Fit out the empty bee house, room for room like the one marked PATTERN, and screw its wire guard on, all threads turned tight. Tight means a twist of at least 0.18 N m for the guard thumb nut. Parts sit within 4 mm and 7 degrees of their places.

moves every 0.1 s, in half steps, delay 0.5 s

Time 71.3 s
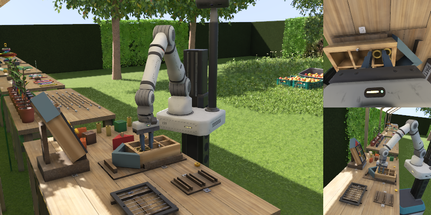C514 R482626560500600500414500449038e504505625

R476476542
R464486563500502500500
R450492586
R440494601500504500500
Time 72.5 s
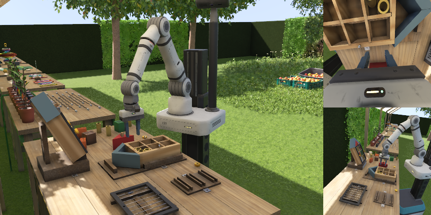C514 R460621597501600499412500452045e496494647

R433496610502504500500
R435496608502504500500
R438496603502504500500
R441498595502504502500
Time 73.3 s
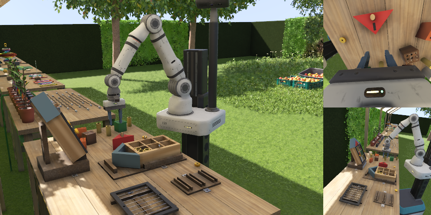C514 R432620643501600499409500458045e485490669

R483522527
R493522509
R498514502
R500506500
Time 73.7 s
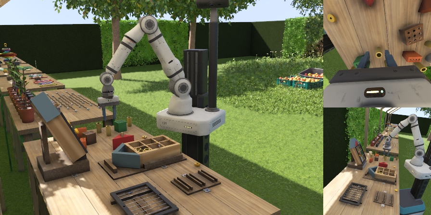C514 R422620659500600500409500460045e480492675

hold
hold
hold
hold
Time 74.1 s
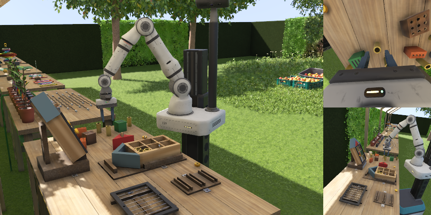C514 R419624662500600500408500460045e476494676

hold
R500518502
R500534502
R498538502
R500530500
R502518500
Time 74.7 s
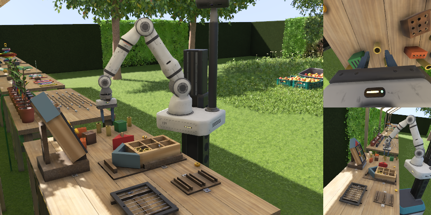C514 R419624662500600500408500460045e476494676

R500510500
hold
hold
R500500500500500500460
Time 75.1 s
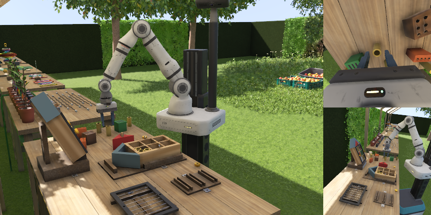C514 R419631663500600500408500460045e471497675

R500500500500500500460
R500500500500500500460
hold
R502500500500500500464
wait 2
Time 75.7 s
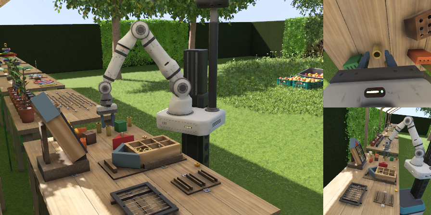C514 R419633663500600500408500460045e470498675

hold
R500480500
R502460496
R512442481
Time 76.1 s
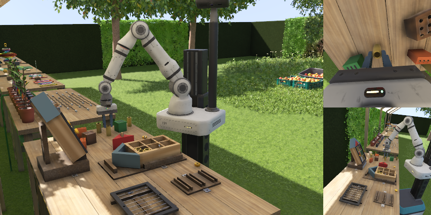C514 R419633663500600500408500460026e470498675

R522436462500498500500
R538436437
R552440417500496500500
R560452401
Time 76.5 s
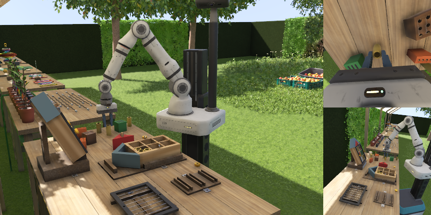C514 R419629662500600500408500460026e473496675

R562464395500496498500
R565474392500496498500
R565478390498496500500
R567484390498494500500
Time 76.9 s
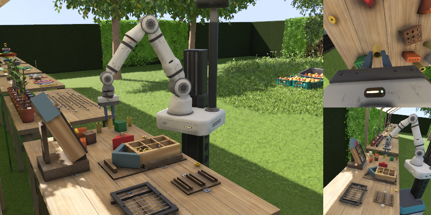C514 R427615650500600500409500459026e487489673

R567488390498494498500
R565492390498496498500
R565494388498496498500
R567496388498496500500
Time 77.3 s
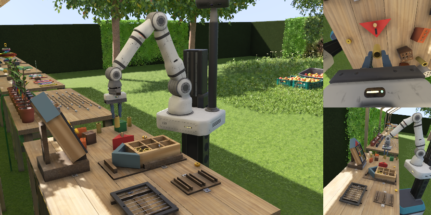C514 R441609627500600500410500456026e496487666

R567496388498496500500
R564496394500496498500
R560498401500496498500
R551500410498496500500
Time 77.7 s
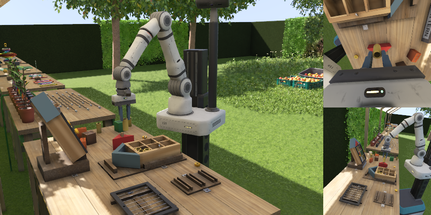C514 R457606601501600500412500452026e501488658

R546502422
R536510441
R526518456
R512524475
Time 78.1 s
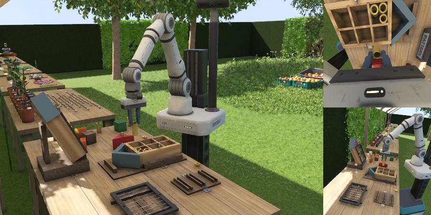C514 R471606579501600501414501450026e504491647

R505524492
R500516502500498500500
R500506502
hold
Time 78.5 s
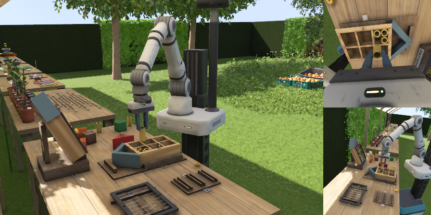C514 R478608568501600500414501449026e506495638

hold
hold
hold
hold
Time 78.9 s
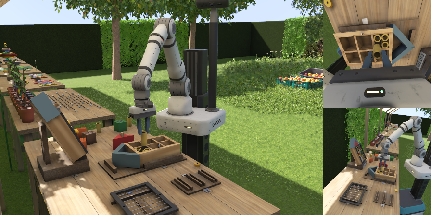C514 R478611567501600500414501449026e505497636

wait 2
R497506492516500496500
R495512485533500493500
R494516481533500493500
R497512488523500494500
R499504492512500497500
R497504490502500500500
R500504498488500503500
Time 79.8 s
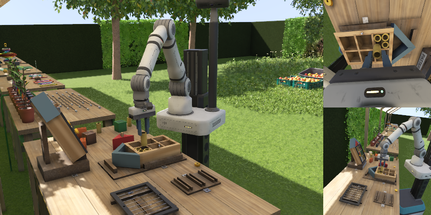C514 R478613565504599515415511449026e503501630

R503502510475500506500
R504504518469500507500
R504510516469500507500
R503508510481500506500
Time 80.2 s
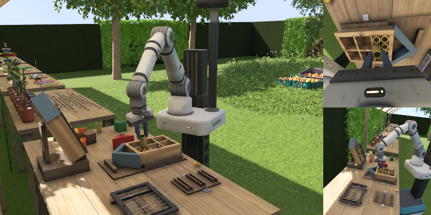C514 R477614563506597522415516450026e501507623

R502502504
R500500500500500500500
hold
hold
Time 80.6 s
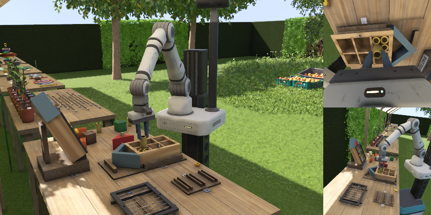C514 R478616566501600500414501448026e504500632

R500520500
R500540500
R500546500
R502540502
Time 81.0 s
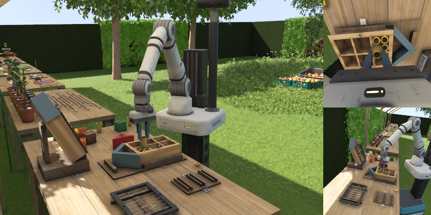C514 R478616566500600499414500448026e504499633

R502524502
R500510500500500500512
R500502500
hold
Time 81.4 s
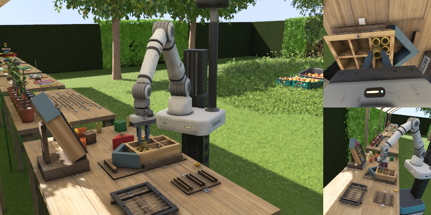C514 R478623566500600500414500448026e503501630

hold
hold
hold
R491486507500500500536
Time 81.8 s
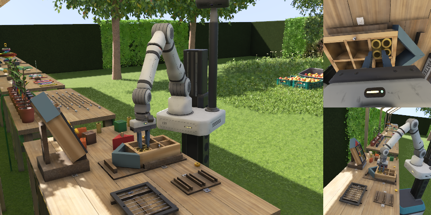C514 R478626566500600500414500449034e502503628

R480474516
R463476533498498500500
R445486549500496500500
R426492563500496500500
R412496576500494500500
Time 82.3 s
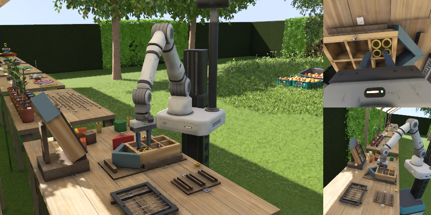C514 R477625567500600500414500449047e502502629

R406496581500492500500
R406496583502492500500
R406496583502492500500
R406496583502492500500
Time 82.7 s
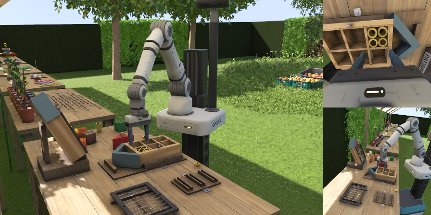C514 R468622574500600499415500447074e497499636

R404496583500492500500
R404496581500492502500
R404496581502492502500
R406496581502492500500
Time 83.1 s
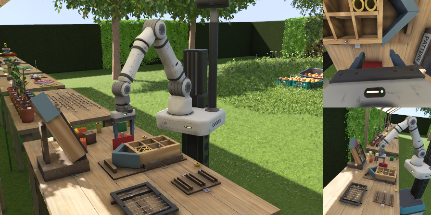C514 R448621592500600499418500443074e488498645

R410498578500492500500
R415498572500492502500
R426498563
R437500554502496500500
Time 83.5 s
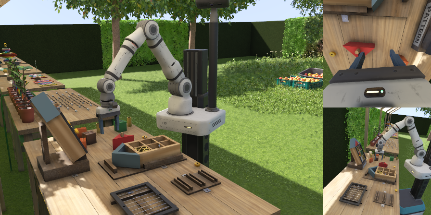C514 R427620609500600499422500438074e479499653

R447506545
R461514534
R476520520500498502500
R491522507
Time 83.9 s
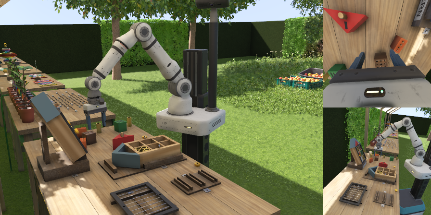C514 R408620626500600499426500433074e470502660

R500514502
hold
R500500500
hold
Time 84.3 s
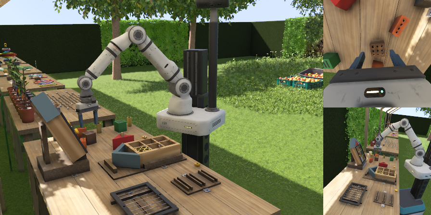C514 R398622634501600500427500432074e464505662

hold
hold
hold
hold
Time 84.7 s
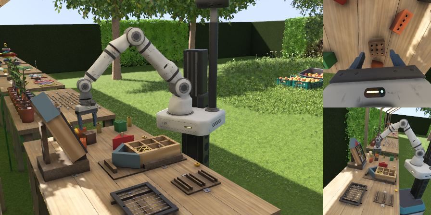C514 R397624635500600500427500431074e463506662

hold
R502518500
R502536500
R502540500
R500532500
R500520500
R500510500
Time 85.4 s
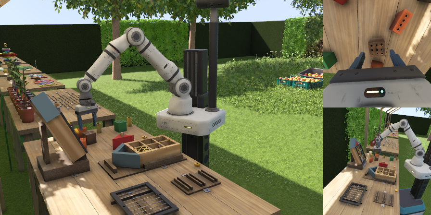C514 R398625635500600500427500431074e463507662

R500504500
hold
hold
R500498500500502500460
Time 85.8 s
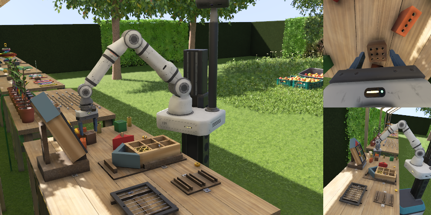C514 R398633635500600500427500432074e459510660

R500498500500502500460
R500500500500500500460
R500500500500500500460
R500500500500500500460
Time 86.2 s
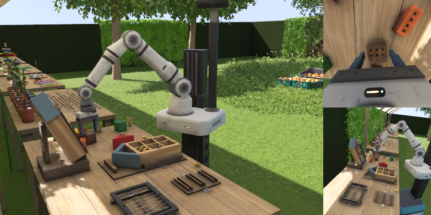C514 R398633635500600500427500432074e459510660

R500500500500500500490
R500500502500500500490
R500500502500500500490
hold
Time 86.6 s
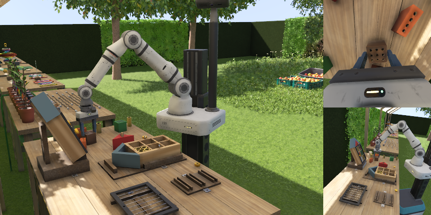C514 R398633635500600500427500432056e459510660

R500500500
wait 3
R502482498
R505462494
R515446485
R531440475500502500500
R553440455500504500500
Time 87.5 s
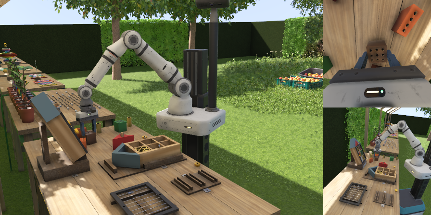C514 R398633635500600500427500432056e459510660

R572444441500506500500
R583452430500508500500
R589462426500508498500
R592472422500508498500
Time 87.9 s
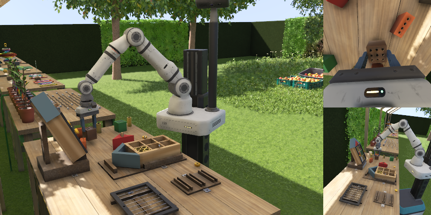C514 R401623632500600500426500432056e465505661

R592478420500508500500
R592482420500510500500
R592484422500510498500
R592486422500508498500
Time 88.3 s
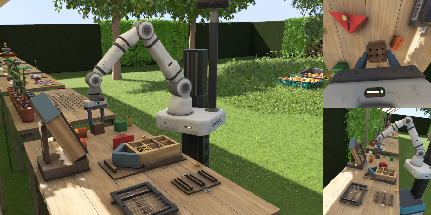C514 R418613618500600500423500436056e479497657

R590486422500508500500
R585488426498508500500
R579490431498506500500
R570492440500506500500
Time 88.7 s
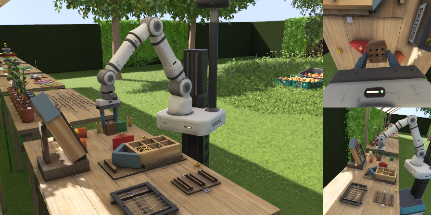C514 R440609599500600501418500442056e490494652

R561496448
R546508460500502498500
R533518471498502498500
R518522484
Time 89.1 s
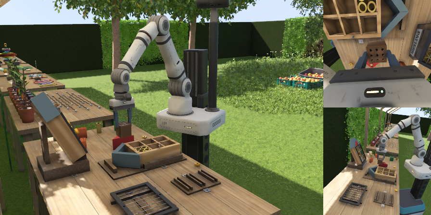C514 R457607585500600500416500446056e498493647

R507522495
R500514500500500500500
hold
hold
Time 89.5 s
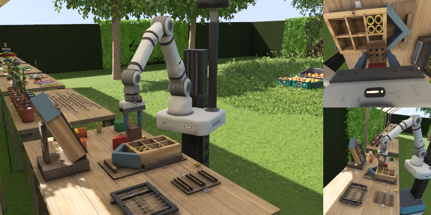C514 R467608576500600500414501448056e502494642

hold
hold
hold
hold
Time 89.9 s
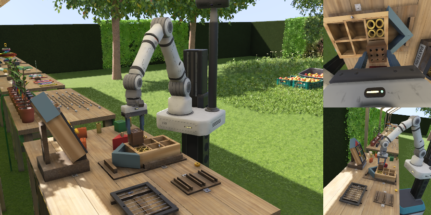C514 R468612575501600500414501449056e501495640

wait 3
R502506500501500508500
R504512500502500516500
R508512499
R510506499
R506504501500500498500
R500504500499500494500
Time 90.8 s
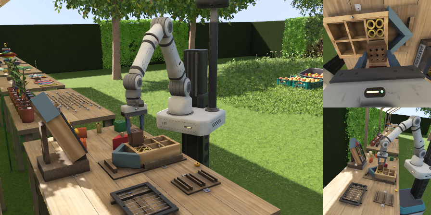C514 R468611575500600500414500449056e501495640

R496512502497500490500
R492518503497500486500
R494518503
hold
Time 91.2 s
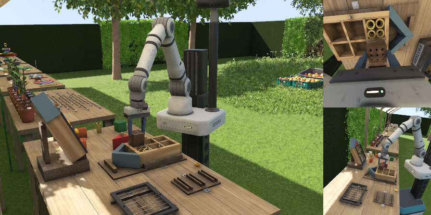C514 R470614575493600501414495449056e503495639

hold
hold
R500518500
R500538500
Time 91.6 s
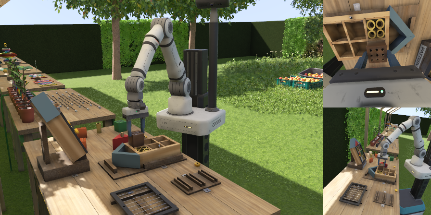C514 R468616575501600499414501449056e500497638

R500544500
R500536502
R500522502
R500510502500500500511
